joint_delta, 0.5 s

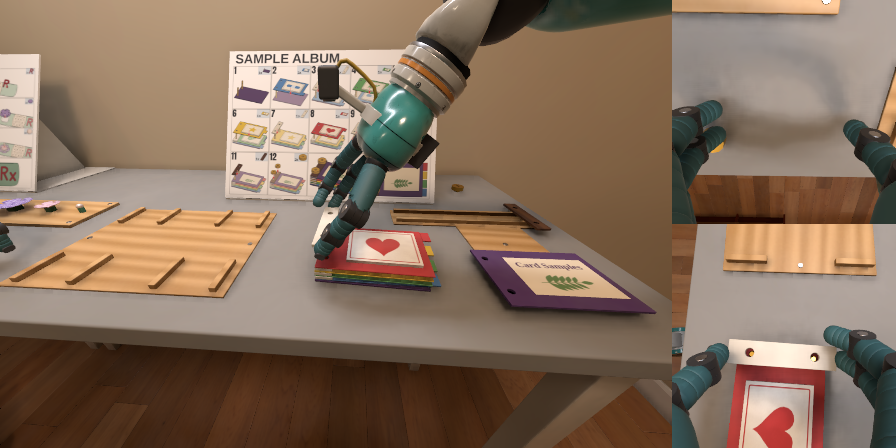R joints 83 54 -74 111 -92 51 -105, 436 -7 62, 8 54 -84, 100 -5 6, 81, tips 0 -54 146, 12 39 146, -12 49 146. L joints 59 83 -54 90 90 -82 102, 458 456 33, -1 1 -100, -15 -99 0, 97, tips 0 58 145, 12 -57 147, -12 -56 147. Torso joints 473. Base. Head -3 30. Camera 198 -5 189, 87 -4 -50, -5 -100 0

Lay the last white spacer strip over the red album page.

R493500496500489494505485t500504501i500500500m500492500 L475537512464526509428466t500486500i500521500m500520500 B500500500
